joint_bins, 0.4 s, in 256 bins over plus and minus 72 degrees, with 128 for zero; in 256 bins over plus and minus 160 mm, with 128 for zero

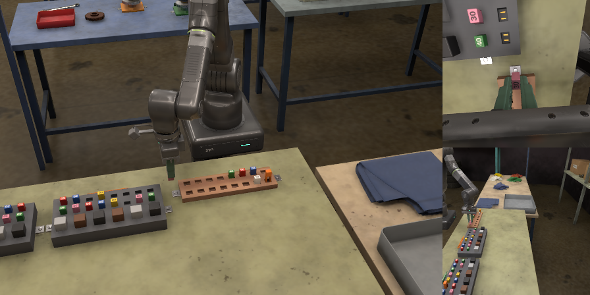R joints 25 30 101 0 50 65, 404 -233 88, -1 1 -100, -100 1 1, 12. Torso joints 510. Base. Camera 1478 -339 971, -78 18 -60, 23 97 0

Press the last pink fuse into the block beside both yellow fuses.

145 139 109 128 136 111 0 128 128 128 128
